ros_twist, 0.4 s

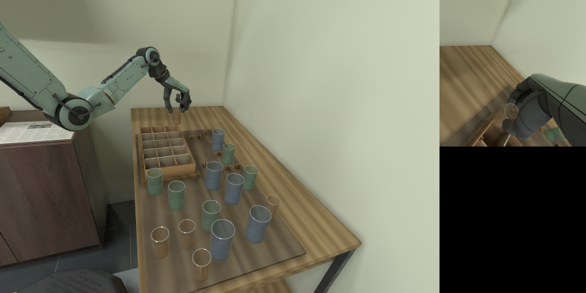R 701 -172 959, 1 0 -100, 79 -62 1, 35, tips 20 28 149, 31 82 150, 8 82 150, -13 51 67. Base. Camera -159 -619 1331, 84 21 -50, 30 -95 10

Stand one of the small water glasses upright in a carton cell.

twist: {linear: {x: -0.171, y: 0.157, z: 0.013}, angular: {x: -0.01, y: 0.01, z: -0.39}}
gripper: {position: 0.021}
thumb: {thumb_x: -0.004, thumb_y: 0.001, thumb_z: 0.000}
index: {index_x: 0.000, index_y: 0.000, index_z: 0.000}
middle: {middle_x: 0.000, middle_y: 0.000, middle_z: 0.000}
ring: {ring_x: 0.000, ring_y: 0.000, ring_z: 0.000}
cmd_vel: {linear: {x: 0.000, y: 0.000}, angular: {z: 0.000}}
